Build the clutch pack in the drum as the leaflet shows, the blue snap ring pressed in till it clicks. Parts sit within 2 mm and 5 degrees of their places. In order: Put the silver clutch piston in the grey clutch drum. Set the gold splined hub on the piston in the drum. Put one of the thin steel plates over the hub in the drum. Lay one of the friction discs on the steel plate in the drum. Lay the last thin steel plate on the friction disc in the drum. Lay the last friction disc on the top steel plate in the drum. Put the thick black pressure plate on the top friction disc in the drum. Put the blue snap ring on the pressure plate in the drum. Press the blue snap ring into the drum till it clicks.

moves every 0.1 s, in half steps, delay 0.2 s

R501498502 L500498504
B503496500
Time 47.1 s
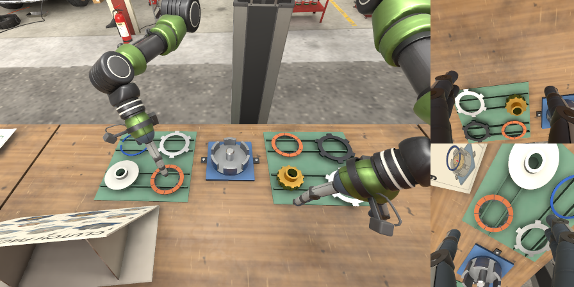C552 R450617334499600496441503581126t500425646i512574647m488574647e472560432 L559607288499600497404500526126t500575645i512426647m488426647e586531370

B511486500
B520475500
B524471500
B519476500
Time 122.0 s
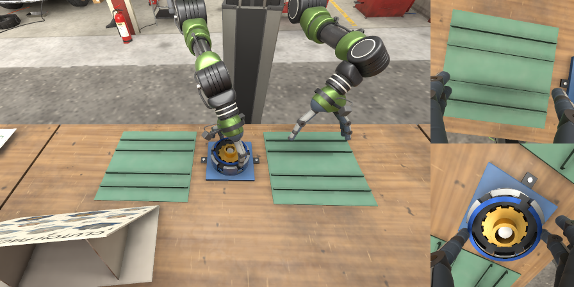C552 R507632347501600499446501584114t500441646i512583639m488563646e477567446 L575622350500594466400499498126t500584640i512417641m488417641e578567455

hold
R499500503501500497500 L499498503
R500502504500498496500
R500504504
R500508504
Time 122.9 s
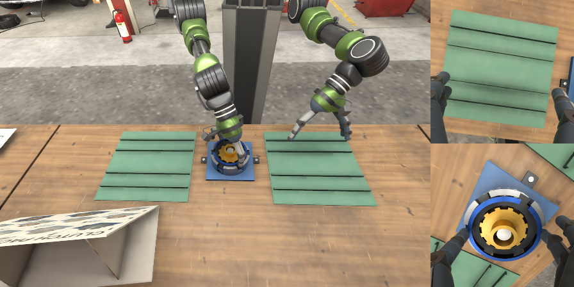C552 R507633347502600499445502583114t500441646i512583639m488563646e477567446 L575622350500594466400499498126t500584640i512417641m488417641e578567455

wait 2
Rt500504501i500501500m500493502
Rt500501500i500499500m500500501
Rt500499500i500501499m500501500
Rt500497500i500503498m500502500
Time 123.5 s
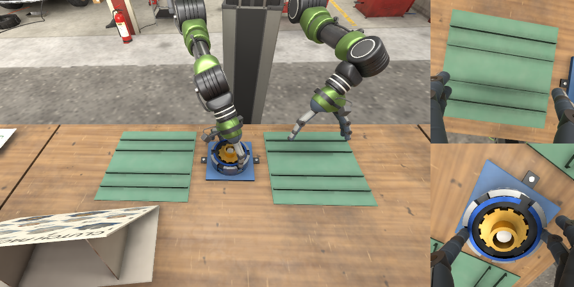C552 R507634347502600499445502583115t500441646i512583639m488563646e477567446 L575622350500594466400499498126t500584640i512417641m488417641e578567455

Rt500496500i500506497m500503500
Rt500489500i500510495m500511499
Rt500485498m500514497
Ri500504498m500510498
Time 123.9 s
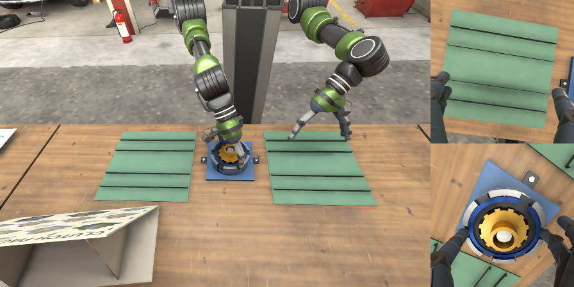C552 R507634347502600499445502583121t500438646i512586638m488566647e477567446 L575622350500594466400499498126t500584640i512417641m488417641e578567455

Ri500499500m500503499
Ri500496503m500499501
Ri500495504m500498501
Rt500499500i500494505
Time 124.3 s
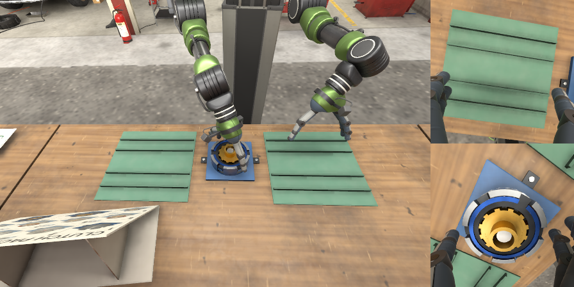C552 R507634347503600499445502583126t500424645i512592635m488578645e477567446 L575622350500594466400499498126t500584640i512417641m488417641e578567455

Ri500493505
Ri500493505
Ri500493505
Ri500493504
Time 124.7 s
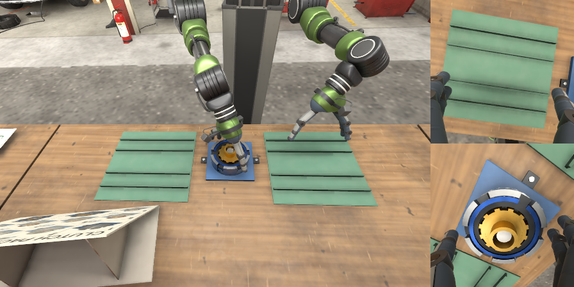C552 R507634347503600499445502583126t500422644i512585640m488577645e477567446 L575622350500594466400499498126t500584640i512417641m488417641e578567455

Ri500494503
hold
hold
R501490502t500511501i500492502m500490501
R501482502500502500500t500515501i500489502m500487501
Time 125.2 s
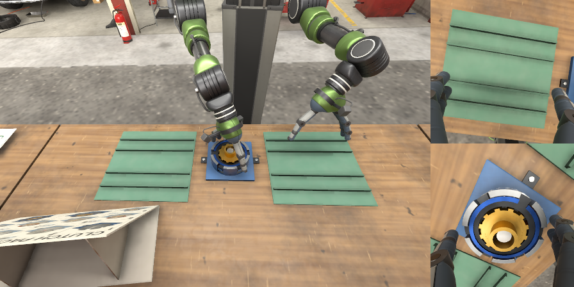C552 R507634347503600499445502583126t500422644i512577645m488577645e477567446 L575622350500594466400499498126t500584640i512417641m488417641e578567455

R505482504502512503500t500512500i500490501m500488501
R506488506504522507500t500511500i500499501m500488500
R506494506506520506500t500511500m500488500
Rt500511500m500488500
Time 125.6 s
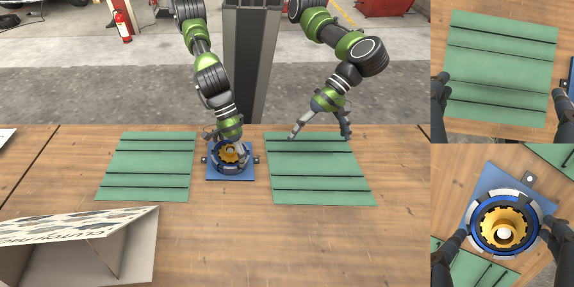C552 R507632347502600499447502585112t500436646i512568646m488564647e477567446 L575622350500594466400499498126t500584640i512417641m488417641e578567455

R502498503501506502500t500508501i500488502m500495501
Rt500502500i500497500m500498500
Rt500501500i500491499m500498500
Ri500492498
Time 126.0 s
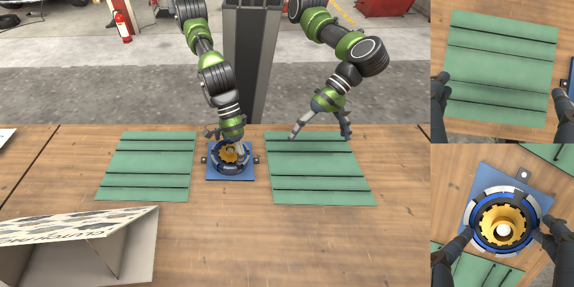C552 R508632348499600501454499589093t500448646i512565648m488552647e478567446 L575622350500594466400499498126t500584640i512417641m488417641e578567455

Ri500490499
Ri500494500
R498504501t500517499i500491502m500487500
R498506501t500500499i500496500m500499500
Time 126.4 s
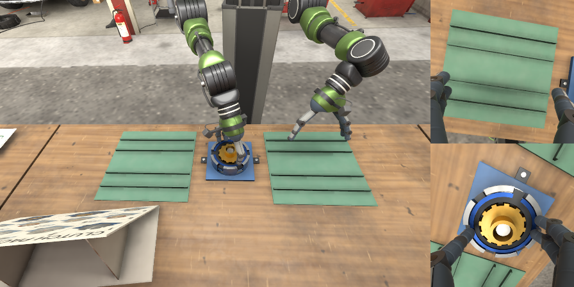C552 R508632348499600501454499589088t500448646i512556646m488551647e478567446 L575622350500594466400499498126t500584640i512417641m488417641e578567455

R499506503t500506500i500492500m500495500
Rt500492500i500499499m500506500
hold
hold
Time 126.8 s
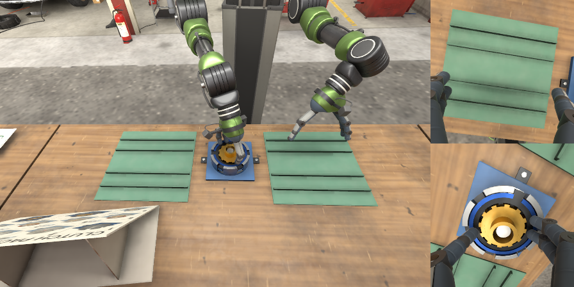C552 R507633348499600501454499589075t500455646i512548647m488545647e478567446 L575622350500594466400499498126t500584640i512417641m488417641e578567455

Rt500497500
hold
R498502501
R498508501
R498512501
R499518503
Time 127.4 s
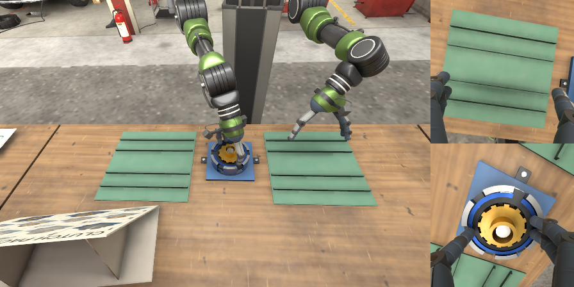C552 R508633348499600501454499589084t500449646i512550647m488550647e478567446 L575622350500594466400499498126t500584640i512417641m488417641e578567455

R499522503
R497528504m500499500
R498534505
R497536506t500499500m500497501
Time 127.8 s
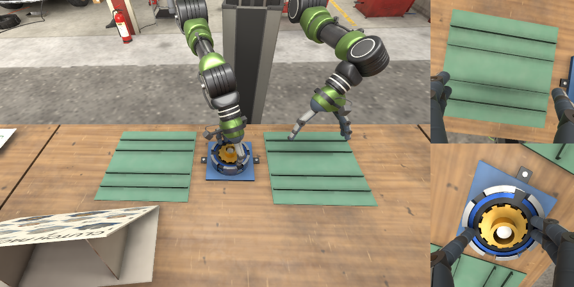C552 R508633347499600501454499589085t500449646i512551646m488552646e478566445 L575622351500594466400499498126t500584640i512417641m488417641e578567455

R497536506t500498500
R497536506i500496501m500495501
Rt500497500i500496502m500494502
Ri500495502
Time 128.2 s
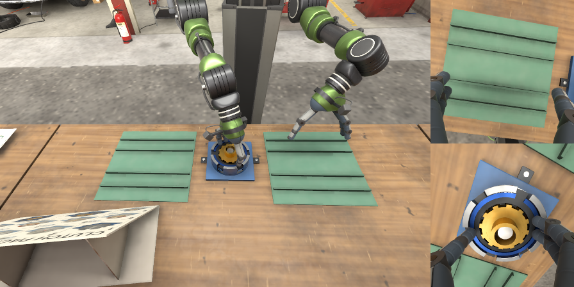C552 R508634347499600501454499589085t500451645i512553646m488553646e478566444 L575621351500594466400499498126t500584640i512417641m488417641e578567455

Rt500496500m500493502
Ri500494502m500492502
R496530509t500492501i500497502m500495502
R496496509t500482500i500507502m500505502
R496460509t500475499i500515502m500513502
R498434508499498498500t500473497i500521500m500518501
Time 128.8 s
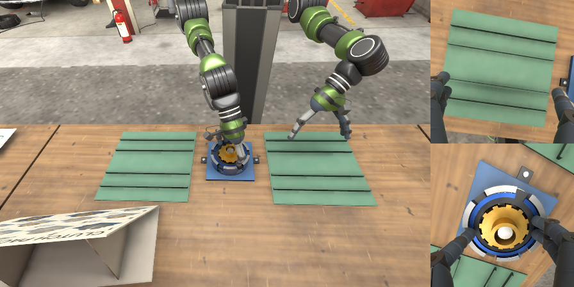C552 R508634347499600502454498589086t500449645i512552647m488552646e478566444 L575621351500594466400499498126t500584640i512417641m488417641e578567455

R495418512497496499500t500491499i500522497m500519498
R496428514494486501500t500503501i500508498m500508498
R497448515491476505500i500499499m500501499
R498466513488466507500t500505501i500496500
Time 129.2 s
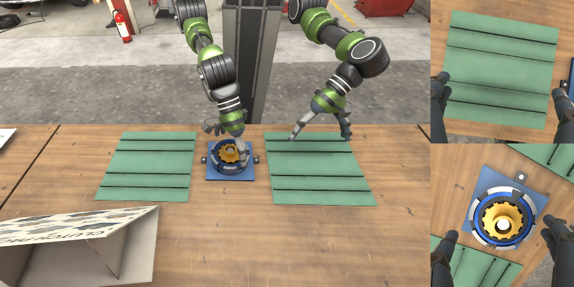C552 R507625348499600501453499588126t500424644i512572647m488569648e477567446 L575622350500594466400499498126t500584640i512417641m488417641e578567455

R499474510489460509500m500498500
R496478509487458510500
R495478512487458510500
R495478516486458508500
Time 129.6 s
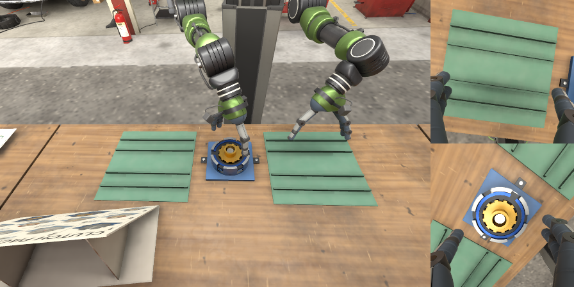C552 R507619350496600495438501579120t500431646i512568647m488568647e477567450 L575622350500594466400499498126t500584640i512417641m488417641e578567455

R496476518486458508500
R496476518488458507500
R497478515489460509500
R496478514487460510500
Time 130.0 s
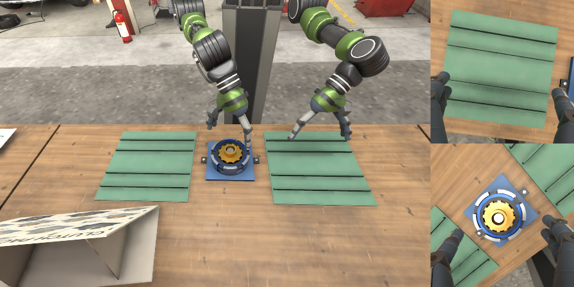C552 R506615351493599486422503562120t500431646i512568647m488568647e476568453 L575622350500594466400499498126t500584640i512417641m488417641e578567455

R496478514487460510500
R495478516487458510500
R494478515488460507500
R496482514490466506500
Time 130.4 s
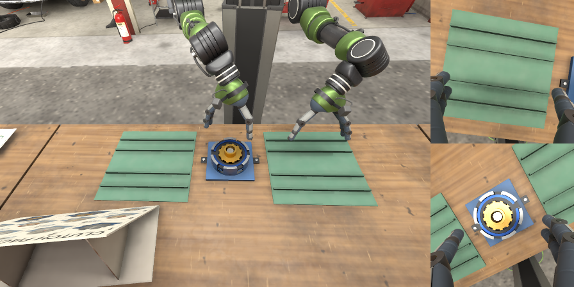C552 R506612353492597477410503543120t500431646i512568647m488568647e475568457 L575622350500594466400499498126t500584640i512417641m488417641e578567455

R497486511491474505500
hold
hold
hold
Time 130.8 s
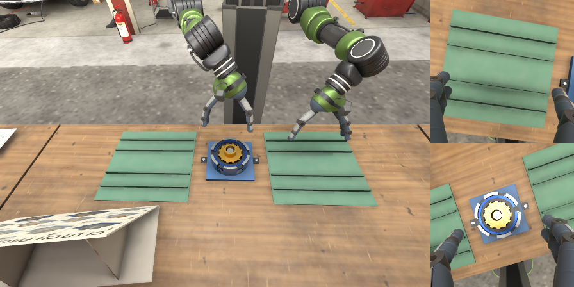C552 R505609355494595470403501525120t500431646i512568647m488568647e474568459 L575622350500594466400499498126t500584640i512417641m488417641e578567455

hold
R499498503
hold
hold
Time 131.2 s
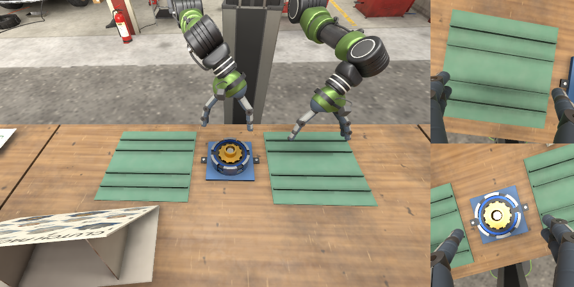C552 R505609355494595470403501524120t500431646i512568647m488568647e474568460 L575622350500594466400499498126t500584640i512417641m488417641e578567455

hold
hold
hold
hold
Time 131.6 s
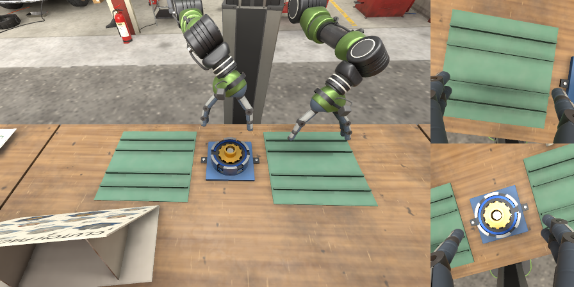C552 R505609355494595470403501524120t500431646i512568647m488568647e474568460 L575622350500594466400499498126t500584640i512417641m488417641e578567455

done
